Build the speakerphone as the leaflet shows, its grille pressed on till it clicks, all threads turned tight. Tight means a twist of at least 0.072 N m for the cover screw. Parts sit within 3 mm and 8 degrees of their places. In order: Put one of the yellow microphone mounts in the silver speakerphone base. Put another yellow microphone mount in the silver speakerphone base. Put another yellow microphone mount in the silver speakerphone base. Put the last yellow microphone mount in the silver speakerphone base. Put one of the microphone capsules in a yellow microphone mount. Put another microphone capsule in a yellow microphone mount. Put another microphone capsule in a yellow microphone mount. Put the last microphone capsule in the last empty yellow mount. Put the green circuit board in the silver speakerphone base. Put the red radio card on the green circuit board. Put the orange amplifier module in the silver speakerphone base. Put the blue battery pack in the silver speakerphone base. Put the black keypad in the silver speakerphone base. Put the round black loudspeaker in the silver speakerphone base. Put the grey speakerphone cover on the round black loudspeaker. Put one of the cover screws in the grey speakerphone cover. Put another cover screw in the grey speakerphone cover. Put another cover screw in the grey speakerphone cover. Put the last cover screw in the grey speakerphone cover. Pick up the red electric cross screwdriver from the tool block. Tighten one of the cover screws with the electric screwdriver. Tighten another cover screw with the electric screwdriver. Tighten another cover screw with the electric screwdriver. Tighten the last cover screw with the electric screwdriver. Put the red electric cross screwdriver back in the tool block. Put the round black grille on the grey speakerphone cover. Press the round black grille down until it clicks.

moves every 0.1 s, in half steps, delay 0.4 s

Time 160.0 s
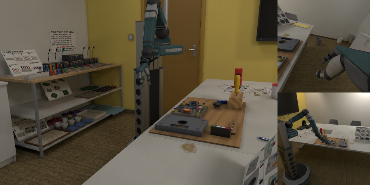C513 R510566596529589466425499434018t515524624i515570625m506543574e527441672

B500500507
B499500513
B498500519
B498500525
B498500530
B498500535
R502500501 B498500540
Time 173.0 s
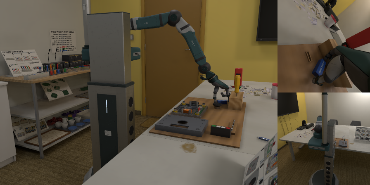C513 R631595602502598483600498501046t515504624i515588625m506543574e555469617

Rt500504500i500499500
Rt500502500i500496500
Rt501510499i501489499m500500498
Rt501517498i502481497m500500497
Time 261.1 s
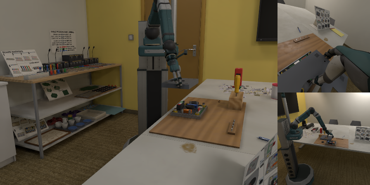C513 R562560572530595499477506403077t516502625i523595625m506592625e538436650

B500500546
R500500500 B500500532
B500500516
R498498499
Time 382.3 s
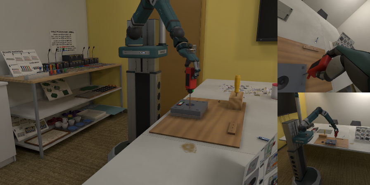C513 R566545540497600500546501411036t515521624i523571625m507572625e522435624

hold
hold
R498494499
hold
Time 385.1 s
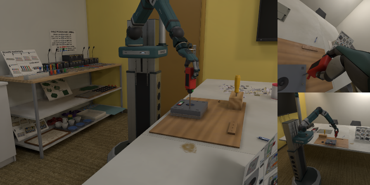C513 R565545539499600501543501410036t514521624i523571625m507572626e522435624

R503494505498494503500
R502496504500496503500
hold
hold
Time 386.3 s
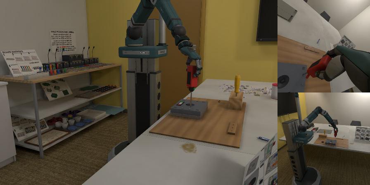C513 R568542541495600499551502414036t518521624i523572625m507571626e523433626

R574488577501484498500
R578490575501482498500
R581490572500482500500
R585490567501482498500
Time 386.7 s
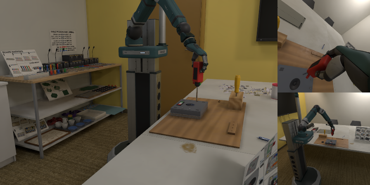C513 R580539555495600498560501420036t518521624i524572626m507571626e527428633

R588490562501482498500
R592492558501482498500
R595492555501484498500
R595490550501484498500
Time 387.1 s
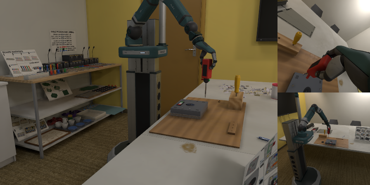C513 R597537571496600498570501428036t517521624i524572626m507571626e533426640

R595490547500484500500
R596492546501486498500
R595492545501486498500t501532490
R586494543501488498500
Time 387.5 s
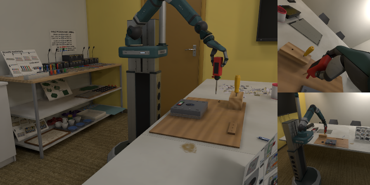C513 R616536583497600498579501438036t517521624i524572626m507571626e541428645

R575498537500490497500
R560502530500492497500
R547506524500494500500
R529510515500496500500
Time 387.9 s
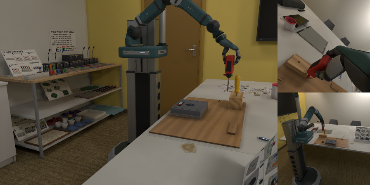C513 R637534593497600498585502448036t517521624i524572626m507571626e550435648

R511512506
R500508503
hold
hold
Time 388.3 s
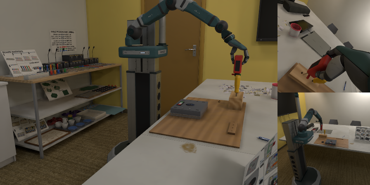C513 R651535599497600499588502453036t516521624i524572626m507571626e557443649

hold
R500496500
R503498500
R504500498
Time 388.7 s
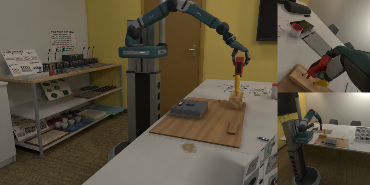C513 R653538600498600498589501454036t516521624i524572626m507571626e558444649

R501502498
R500504500
R500506500
R500506500
R500506500
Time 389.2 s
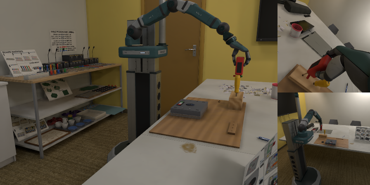C513 R653538600498600498589501454036t516521624i524572626m507571626e558445649

R499506502
hold
R497500500
hold
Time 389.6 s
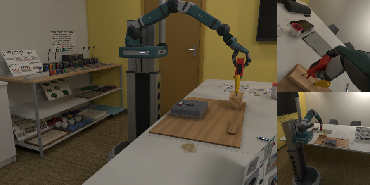C513 R654540599498600498589501454036t516521624i524572626m507571626e559446649

hold
R500512500
R499526502498500499500
R499538502
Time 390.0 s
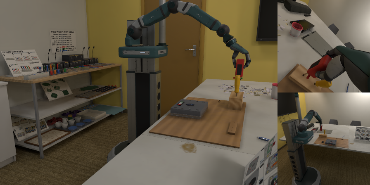C513 R654541600498600498589501454036t516521624i524572626m507571626e559447649

R499540502498500499500
R497538500
R497530500498500499500
R499520502
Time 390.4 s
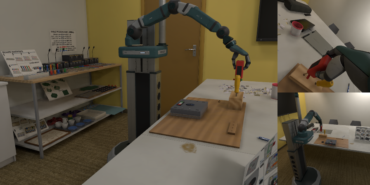C513 R653544600498600498589501454036t516521624i524572626m507571626e560448648

R499512502t501532490i499484496
R499504502
hold
hold
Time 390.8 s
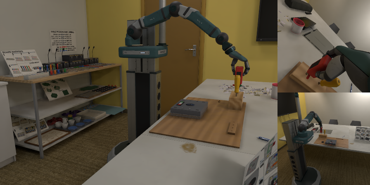C513 R653553600499600498589500454036t516521624i524571626m507571626e562453647

R500500500t501517496i499492498m499492497
Rt501500500i499500500m500499500
Rt500498500i500502500m500502500
Rt500496500i500504500m500504500
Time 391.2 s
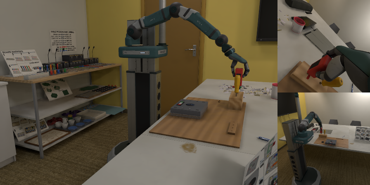C513 R653555600499600497589500454036t515521624i525571626m507572626e562454647

Rt500492500i500510500m500510500
Rt500489500i500512500m500512500
Rt500493500i499508500m500507499
Rt500498500i499503500
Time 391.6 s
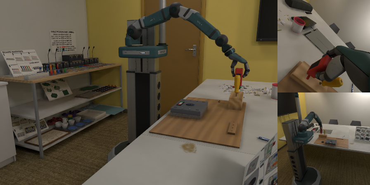C513 R653555600499600497589500454040t515518624i524573626m507573626e562454647

hold
Ri500499500
R499490502
R499472502
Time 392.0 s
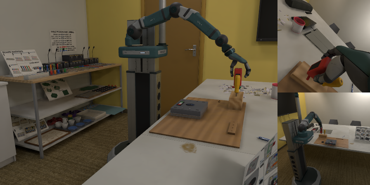C513 R653555600499600497589500454060t515509624i524584626m507584625e562454647

R500454500
R500440500
R494438501
R489448501
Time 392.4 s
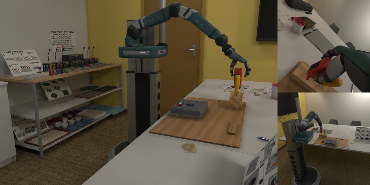C513 R653553600499600497589500454059t515510624i524583626m507584625e562453647

R471466505500502500500
R441486510500504500500
R419498512500506500500
R402506514502508501500
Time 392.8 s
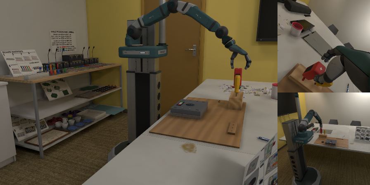C513 R652541600499600497589499454059t515510624i524583626m507584625e559446649

R395510516502508501500
R394514515502510501500
R393516509502512501500
R393518507502512501500
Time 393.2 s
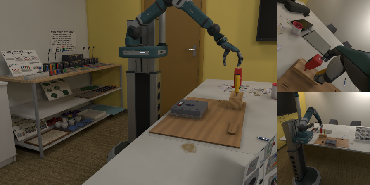C513 R639538602500600497587499451059t515510624i524583626m507584625e552435651

R396518502502512501500
R405520494502514501500
R421528491502514501500
R439542487502512501500
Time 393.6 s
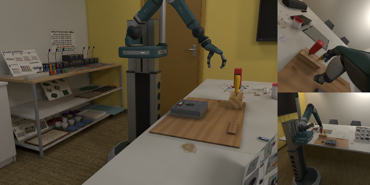C513 R615542605500600498583499444059t515510624i524583626m507584625e542425652

R453562488502510501500
R465582490500506500500
R472598493500504500500
R479604494500504500500
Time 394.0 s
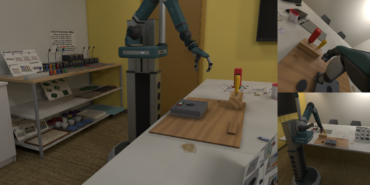C513 R596547604500600499577499436059t515510624i524583626m507584625e535420651

R487600494
R492590497
R496578499
R497562500
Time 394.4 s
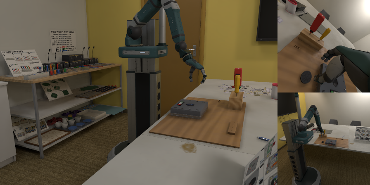C513 R589566603500600500574500433059t515510624i524583626m507584625e540429643

R497546500
R497530500
R498518499
hold
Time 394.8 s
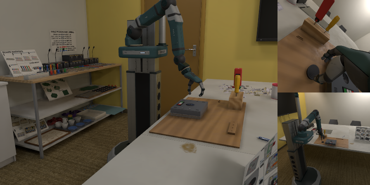C513 R588585602500600500573500432059t515510624i524583626m507584625e548446635

hold
hold
hold
R499508502500502500500t500497500i500504500m500504500
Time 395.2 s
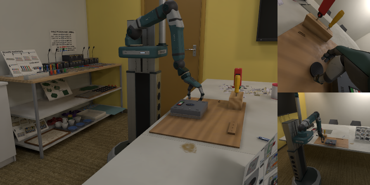C513 R588591602500600499573500432059t515510624i524583626m507584625e550452632

R498518503
R499522502
R499520502500500500500
R499516502
R500512500
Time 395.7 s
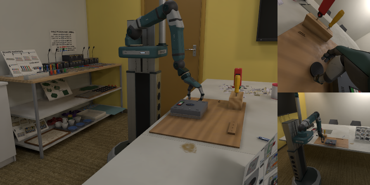C513 R587592602500600500573500432060t515509624i524584626m507584625e550453632

hold
hold
hold
Rt501505500i500497500m500495500
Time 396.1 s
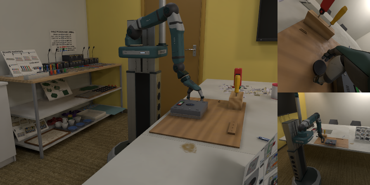C513 R587596603500600500573500432065t515507624i524587626m507587625e552457631

hold
Rt500505500i500496500m500495500
Rt500504500i500496500m500495500
Rt500504500i500496500m500495500
Rt500504500i500496500m500495500
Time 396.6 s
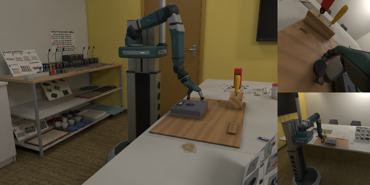C513 R587597603500600500573500432064t515508624i524587626m507587625e552458631

Rt500499500i500495500m499500500
Ri500495500
Rt500505500i500498500m500497500
Rt501519497i499493498m500491498
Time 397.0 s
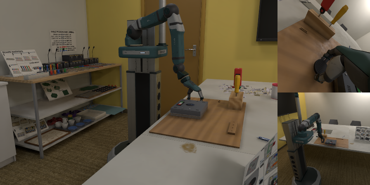C513 R587597603500600500573500432053t515513624i524582626m507580625e552458631

Rt502532493i499488497m500486496
Rt503534492i498485497m499485496
R498492499t503534491i498483497m499483495
R498478499
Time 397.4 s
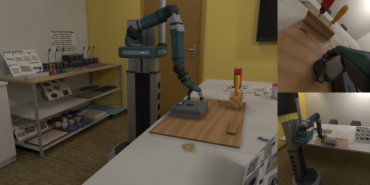C513 R587597603500600500573500432051t515513625i524578626m506579625e552458631

R498462493500502500500
R492446484500504500500
R486444469502508501500
R480452448502512501500
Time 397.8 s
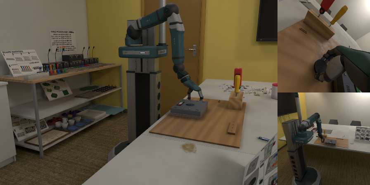C513 R587596602500600500573500432048t515516624i523578625m505578625e552457631

R472464432500514500500
R465476419500516500500
R464486410500518500500
R462494409500518500500
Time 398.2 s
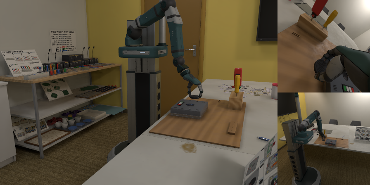C513 R585585597500600500570500428047t516516624i523578625m505578625e547448632

R463500417500516500500
R469504427500512500500
R473508440497510500500
R479512453498508499500t501533491
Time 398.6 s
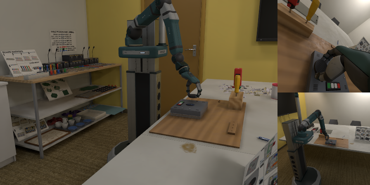C513 R578580579500600500560500420047t516516624i523578625m505578625e539445627

R486516469
R491518485500502500500
R495514496
hold
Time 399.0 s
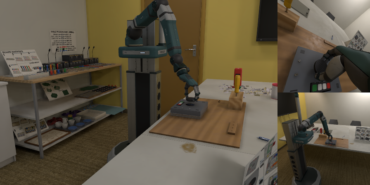C513 R573582565500600500552500415047t515516624i523578625m505578625e534449621

hold
hold
R500500503499496502500
R501502506495490506500
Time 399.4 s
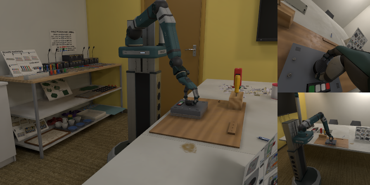C513 R571585562500600500551500414047t514516624i523578625m505578625e533453618

R499504504493490505500
R499506502
R500506500
R500504500502500501500
hold
